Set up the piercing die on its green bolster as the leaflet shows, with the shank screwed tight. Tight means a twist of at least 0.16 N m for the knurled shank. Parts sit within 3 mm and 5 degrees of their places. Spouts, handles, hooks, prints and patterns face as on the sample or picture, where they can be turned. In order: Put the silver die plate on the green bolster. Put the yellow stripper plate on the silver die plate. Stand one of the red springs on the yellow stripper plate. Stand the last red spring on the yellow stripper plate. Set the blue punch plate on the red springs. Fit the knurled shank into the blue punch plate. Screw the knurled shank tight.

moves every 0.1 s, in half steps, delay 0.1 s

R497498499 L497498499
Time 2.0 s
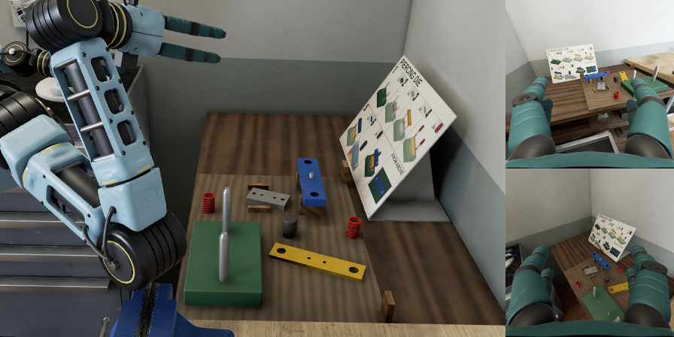C529 R474559458553529580582504444112t519434631i519566631m481566631r481434631e467614396 L417611556598507481480510403112t519566631i519434631m481434631r481566631e287607568

R497494499 L499494498
R497480499e500482500 L499480498e500482500
R498466497e500468500 L499466498e500468500
R498460497e499462503 L496460498e499460498
R496468498e499470503 L496468498e499468498
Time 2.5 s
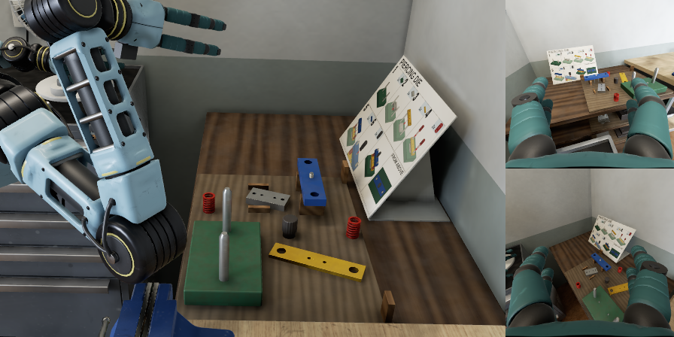C529 R474555458553529580582504444112t519434631i519566631m481566631r481434631e467611396 L418607556598507481480510403112t519566631i519434631m481434631r481566631e287604568

hold
hold
hold
hold
B500498499
B501490493
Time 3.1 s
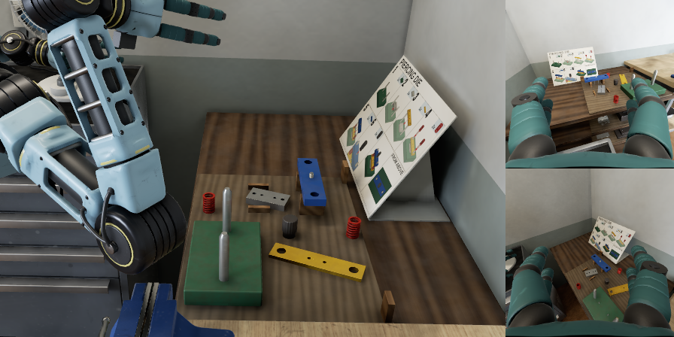C529 R474553458553529580582504444112t519434631i519566631m481566631r481434631e467607396 L417605556598507481480510403112t519566631i519434631m481434631r481566631e287600568

B503477484
B504464475
B504454468
B504447464
B505444462
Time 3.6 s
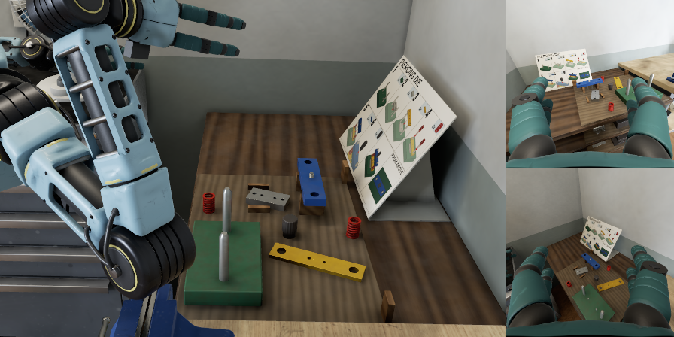C529 R485552441559529576578504438112t519434631i519566631m481566631r481434631e473608380 L435605543596507474473510404112t519566631i519434631m481434631r481566631e306600564

B505445461
B504448463
B504455469
B503465476
B502477484
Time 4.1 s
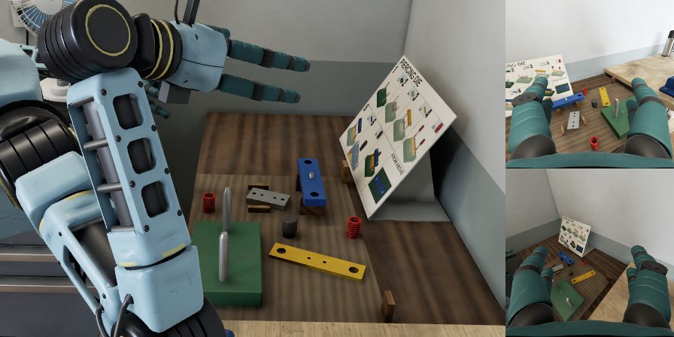C529 R503553404568529567569505428112t519434631i519566631m481566631r481434631e483607346 L468604512592508461460510409112t519566631i519434631m481434631r481566631e343600551

B501490492
B500499492
B500502482
L495500503 B500501468
B500500455
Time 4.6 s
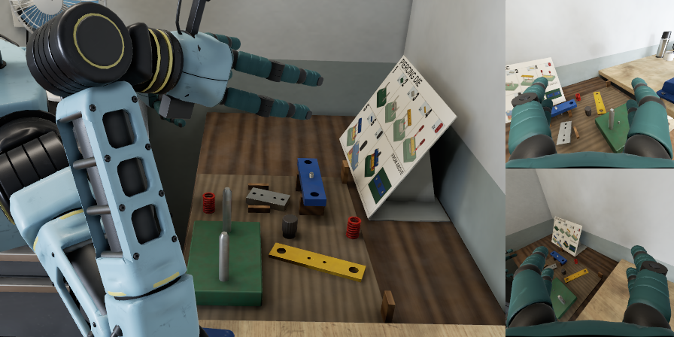C529 R504552395572529563565504424112t519434631i519566631m481566631r481434631e482607336 L475605504589507456455510411112t519566631i519434631m481434631r481566631e353600549

B500499444
B500499436
B500500431
B500500428
B500500427
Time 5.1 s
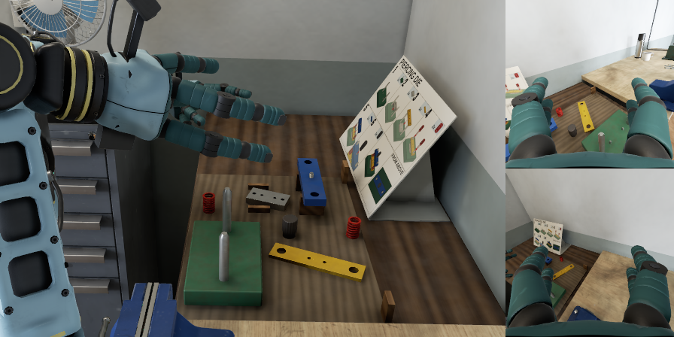C529 R495553370584529546547504412112t519434631i519566631m481566631r481434631e460607320 L491605484578507438437510423112t519566631i519434631m481434631r481566631e380600555

B500500430
B500500436
B500500445
B500500455
B500500468
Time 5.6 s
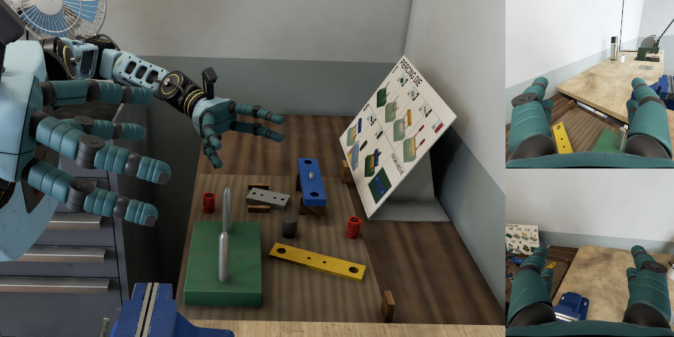C529 R477553347593529523523504403112t519434631i519566631m481566631r481434631e431607307 L502605458559507420420510441112t519566631i519434631m481434631r481566631e413600555

B500500481
hold
hold
hold
hold
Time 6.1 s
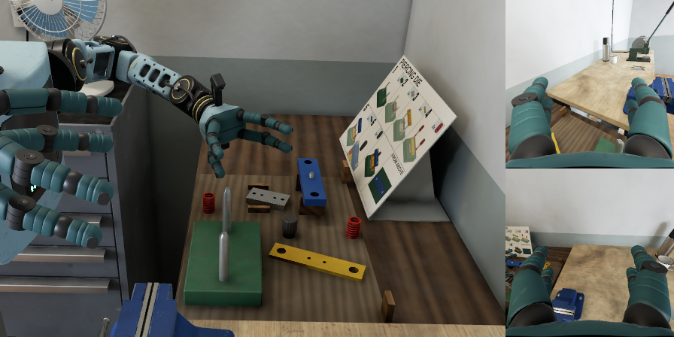C529 R472552342594529517517504401112t519434631i519566631m481566631r481434631e423607305 L503605451554507416416510447112t519566631i519434631m481434631r481566631e421600553

hold
L497504507504498502500t500490500i500510500m500510500r500490500
L501512516509494506500t500488500i500512500m500512500r500488500
L503524534518490512500t500489500i500512500m500512500r500488500
L506534552527486518500t500489500i500511500m500511500r500489500
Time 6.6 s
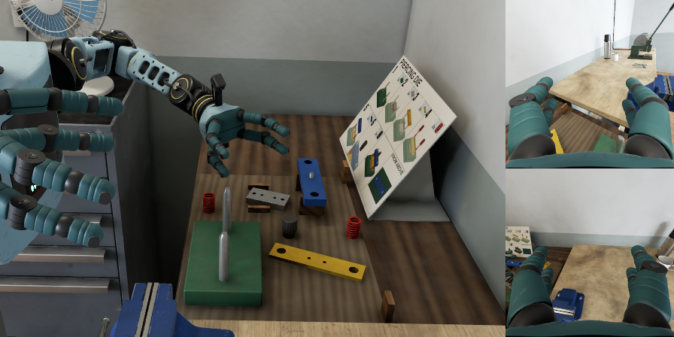C529 R472552342594529517517504401112t519434631i519566631m481566631r481434631e423607305 L504606453556511418417510445097t519556631i519443631m481443631r481557631e421597554

L509548571535478527500t500489500i500511500m500511500r500489500
L513560588542472534500t500489500i500511500m500511500r500489500
L519570600546466539500t500489500i500511500m500511500r500489500
L521572606546466544500t500499500i500501500m500501500r500499500
L522572608547466548500t500492499i500512499m500512499r500488499
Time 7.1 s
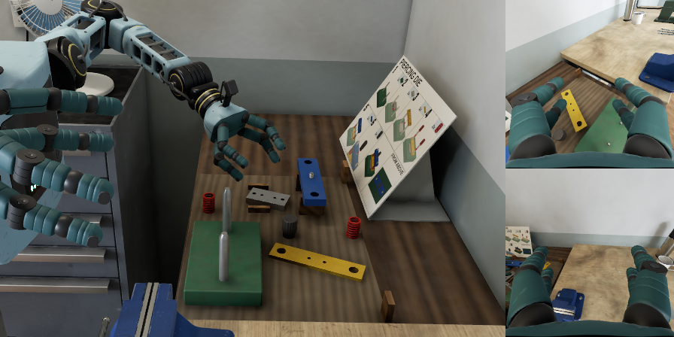C529 R472552342594529517517504402112t519434631i519566631m481566631r481434631e423607305 L507619470562546436425509434067t519541631i519457631m481457631r481543631e417581555

L521574606545466552500t500497500i500504500m500504500r500496500
L523576605543466553500e535580495
L522576604540466555500t500493499i500510499m500510499r500490499e550590488
L522576604536466558500t500500499i500501500m500501500r500499500e562594478
L520578602533466560500t500501500i500499500m500499500e571590469
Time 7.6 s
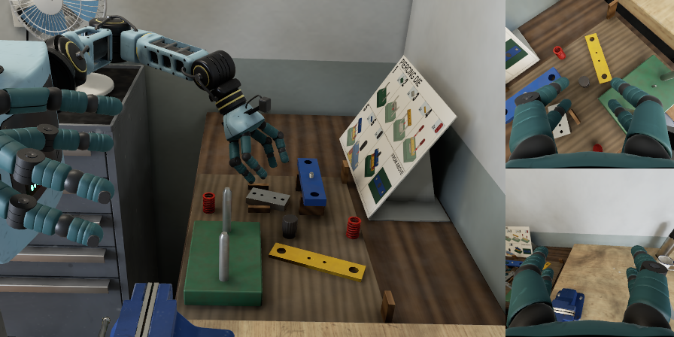C529 R472552342594529517517504402112t519434631i519566631m481566631r481434631e423607305 L512636494548582470441506419053t519535631i519466631m481466631r481534631e421590555

L521578599530466559500i500496500m500496500r500504500e577582460
L518576594527468559500
L516566581521474553500
L513556566517478547500
L508540548511484534500
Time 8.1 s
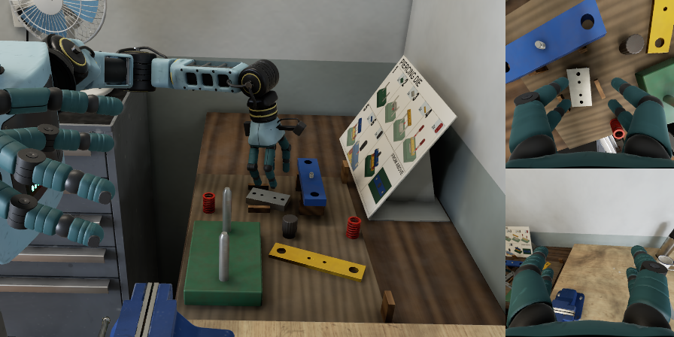C529 R472552342594529517517504401112t519434631i519566631m481566631r481434631e423607305 L516652516513599495460501408058t519537631i519463631m481463631r481537631e436606548

L505526528507490522500
L502514513505496511500
hold
L498502501501500502500
hold
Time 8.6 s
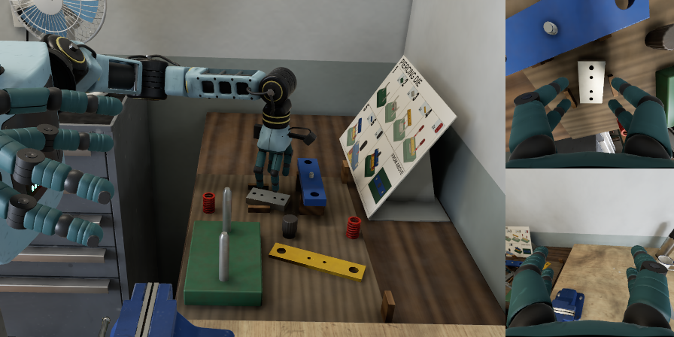C529 R472552342594529517517504401112t519434631i519566631m481566631r481434631e423607305 L516657522500600500466500406058t519537631i519463631m481463631r481537631e443609543

hold
hold
hold
L497498499
L496498498
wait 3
L497512502
L497528502
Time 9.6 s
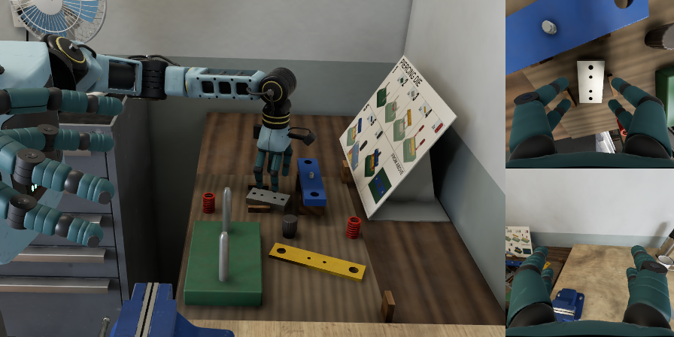C529 R472552342594529517517504401112t519434631i519566631m481566631r481434631e423607305 L516657521500600500466500406058t519537631i519463631m481463631r481537631e443609543

L497546502
L497558502
L498554501
L497542499t500495500i500505500m500505500r500495500
L497526499
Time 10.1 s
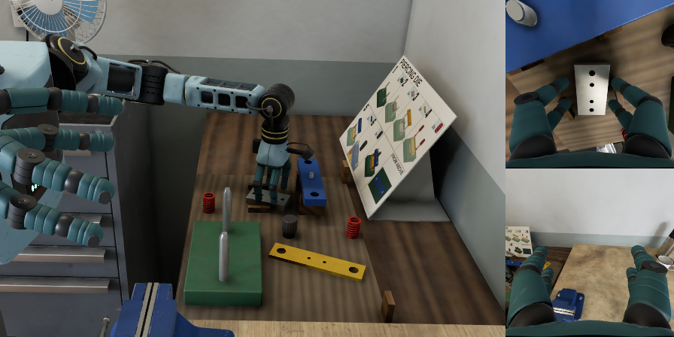C529 R472552342594529517517504402112t519434631i519566631m481566631r481434631e423607305 L516667522500600500466500406058t519537631i519463631m481463631r481537631e442611542

L497512499t500495500i500505500m500505500r500495500
L498504501t500501500i500505500m500505500r500501500
L498502501t500501500i500505500m500505500r500501500
Li500505500m500505500
Li500501500m500505500
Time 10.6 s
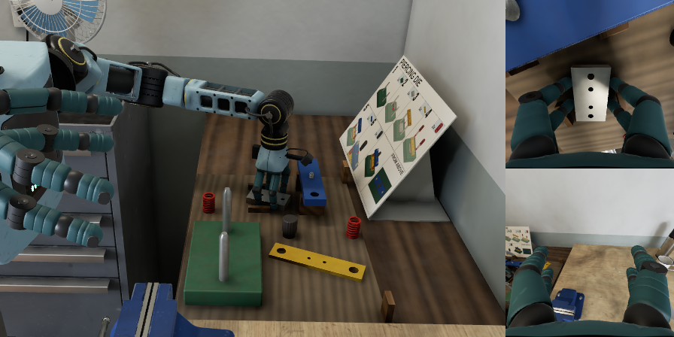C529 R472552342594529517517504401112t519434631i519566631m481566631r481434631e423607305 L516670522500600500466500406049t519534631i519469631m481470631r481535631e442612542

Lt500495499i500507499m500507499r500492499
Lt500484497i500522494m500522494r500476495
L499492498t500474493i500536485m500535485r500462487
L499480498t500472491i500539481m500539481r500459483
L499464488500506500500
L499446474499518498500t500474492r500460484
L500432450500536500500i500539481r500461484
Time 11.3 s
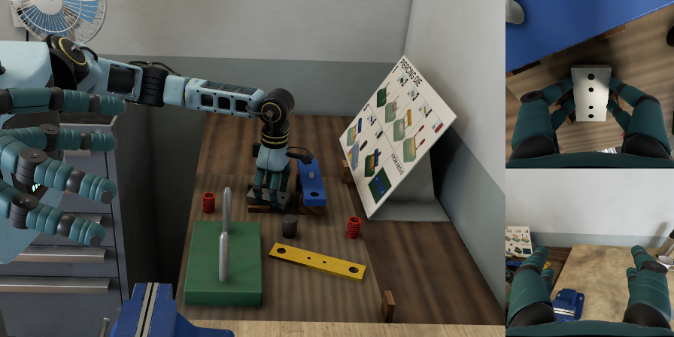C529 R472552343594529517517504401112t519434631i519566631m481566631r481434631e423607305 L516668521500600500465500406043t519531630i519472631m481472631r481532631e442612542

L501418427500550500500
L501418405500562500500
L503430390500568500500
L502452378500572500500
L505474371500572500500
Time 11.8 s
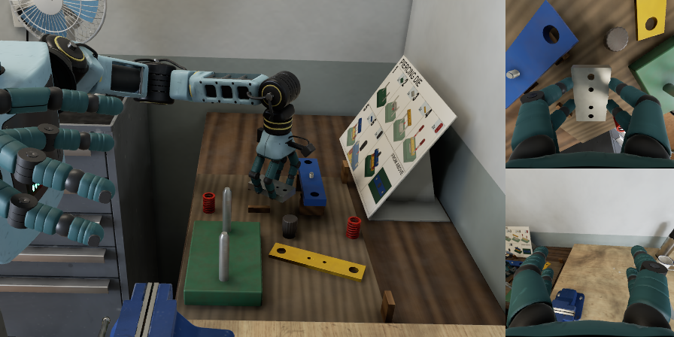C529 R472552342594529517517504401112t519434631i519566631m481566631r481434631e423607305 L517652503500600500430500429043t519531630i519472631m481472631r481532631e451610537

L503492368500572500500
L499504366500572500500
L489508372500572500500
L474508383498574501500e537500451
L447508400498564501500e522502468
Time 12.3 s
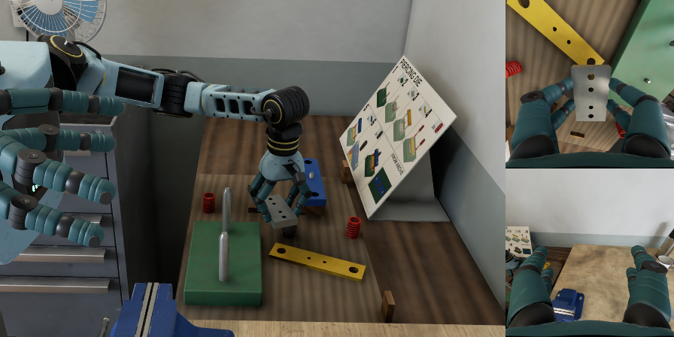C529 R472552342594529517517504401112t519434631i519566631m481566631r481434631e423607305 L518652477500600501404500471043t519531630i519472631m481472631r481532631e461612526

L421504418497542499500e505506489
L399504443e494500509
L389500468e483498526
L400498488e480498528
L424498498
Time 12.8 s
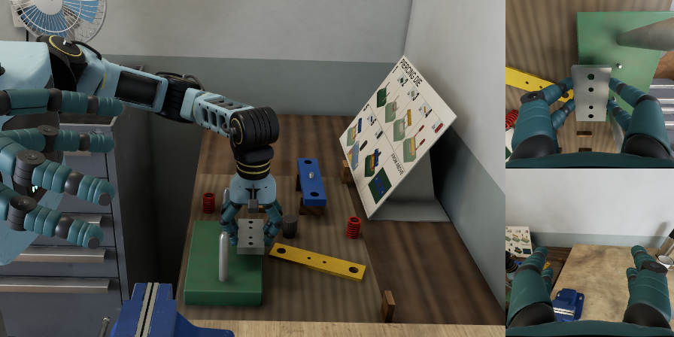C529 R472552342594529517517504402112t519434631i519566631m481566631r481434631e423607305 L502654460501600500400501501043t519531630i519472631m481472631r481532631e462612524

L452498501
hold
hold
L497496502501500502500
L497496502
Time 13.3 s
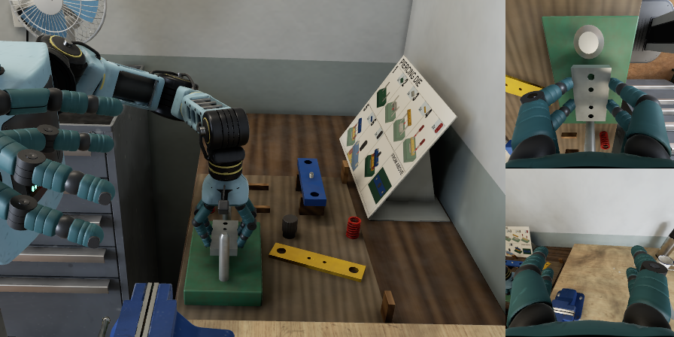C529 R472552342594529517517504402112t519434631i519566631m481566631r481434631e423607305 L492654459501600500400501500043t519531630i519472631m481472631r481532631e460612528

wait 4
L497496502
hold
hold
L499502503502500499500
L502510503
L502520503
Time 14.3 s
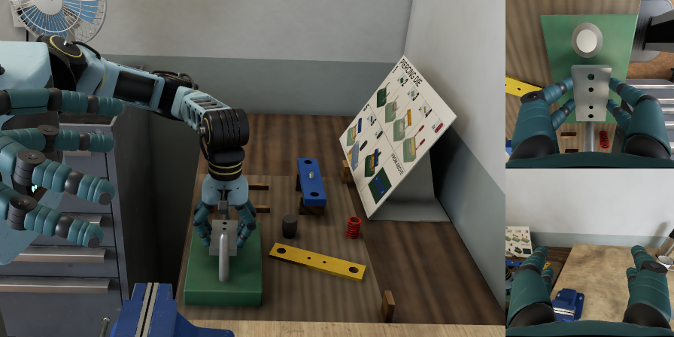C529 R472552342594529517517504402112t519434631i519566631m481566631r481434631e423607305 L492654459500600500400500500043t519531630i519472631m481472631r481532631e460612528

L499524503
L498524501
L498520501
L498516501
L498514501
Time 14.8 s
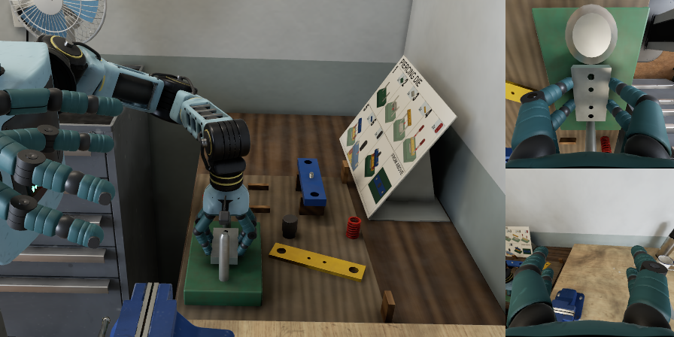C529 R472552342594529517517504402112t519434631i519566631m481566631r481434631e423607305 L492660460500600501400500500043t519531630i519472631m481472631r481532631e459614527

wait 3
L497500502
hold
hold
L497502502t500483496i500533489m500536485r500464487
Lt500491501i500518497m500518497r500479497
Lt500509504i500492504m500492504r500506504
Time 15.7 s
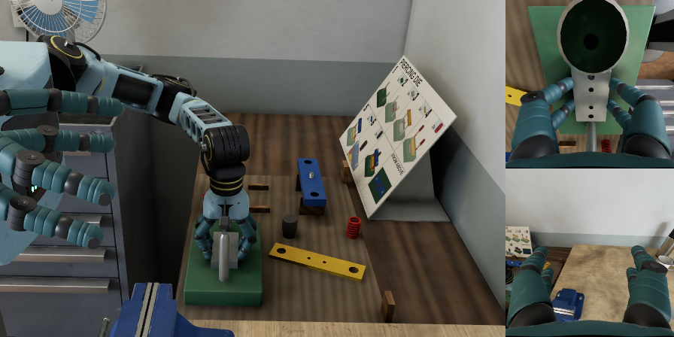C529 R472553342594529517517504402112t519434631i519566631m481566631r481434631e423607305 L492661459500600501400500500044t519532630i519472631m481472631r481532631e458614527

Lt500529502i500471502m500473502r500526502
Lt500530499i500464499m500466499r500532499
L499502503i500470497
Lt500512497i500482496m500481497r500516497
hold
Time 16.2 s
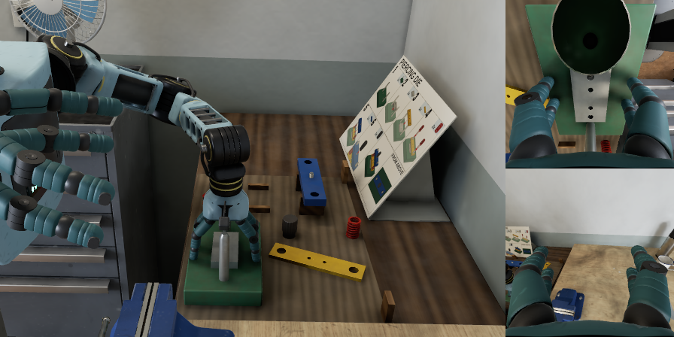C529 R472553342594529517517504402112t519434631i519566631m481566631r481434631e423607305 L492662460500600501400500500106t519561632i519439633m481441632r481561632e458615527

hold
L501488502i500499500
L506478501499496498500t500494500i500506500m500505500r500494500
L518468502500484500500t500487500i500512500m500512500r500488500
L533466507500468500500t500488500i500512500
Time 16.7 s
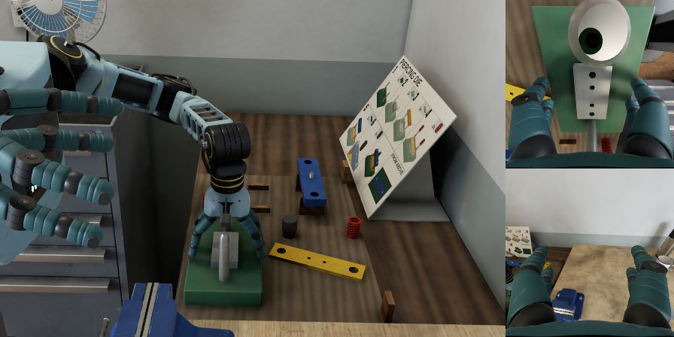C529 R472552342594529517517504402112t519434631i519566631m481566631r481434631e423607305 L493660460501600501400501499110t519563631i519437631m481437632r481563632e459614527

L557462510500450500500t500488500i500511500m500510500r500490500
L574464513500436500500t500488498i500511499m500510499r500490499
L591474513499426498500t500488493i500511497m500510499r500489498
L599488515499420498500t500487487i500512492m500510495r500489494
L608504517499418498500t500484483i500515485m500512487r500487486
